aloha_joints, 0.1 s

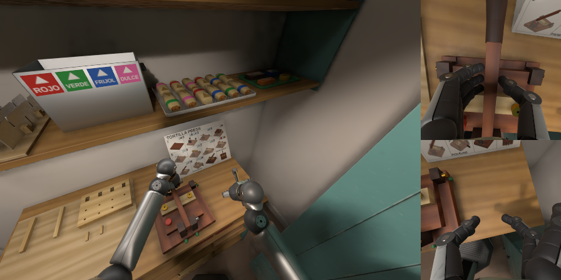R joints -3 12 -30 124 27 -85 76, 491 -111 173, 51 11 -85, 32 -95 6, 39, tips 0 -30 145, 23 102 129, 0 28 147, -23 102 129. L joints 10 7 -15 102 4 -102 130, 536 205 117, 17 11 -98, 49 -87 -1, 25, tips 0 22 145, 23 -20 147, 0 -20 147, -23 -20 146. Torso joints 936. Base. Head 0 41. Camera 138 0 811, 75 0 -66, 0 -100 0
[0.168, 0.121, -0.254, 1.780, 0.065, -1.772, 2.268, 0.20, 0.000, 0.022, 0.145, 0.023, -0.020, 0.147, 0.000, -0.020, 0.147, -0.023, -0.020, 0.146, -0.057, 0.204, -0.521, 2.166, 0.478, -1.487, 1.321, 0.31, 0.000, -0.030, 0.145, 0.023, 0.102, 0.129, 0.000, 0.028, 0.147, -0.023, 0.102, 0.129, 0.936, 0.000, 0.000, 0.000, -0.001, 0.717]

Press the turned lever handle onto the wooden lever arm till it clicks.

[0.167, 0.121, -0.254, 1.781, 0.065, -1.772, 2.268, 0.23, 0.000, 0.024, 0.145, 0.023, -0.022, 0.147, 0.000, -0.022, 0.147, -0.023, -0.022, 0.146, -0.057, 0.205, -0.521, 2.167, 0.479, -1.487, 1.321, 0.31, 0.000, -0.029, 0.145, 0.023, 0.102, 0.130, 0.000, 0.027, 0.147, -0.023, 0.102, 0.130, 0.936, 0.000, 0.000, 0.000, -0.001, 0.717]
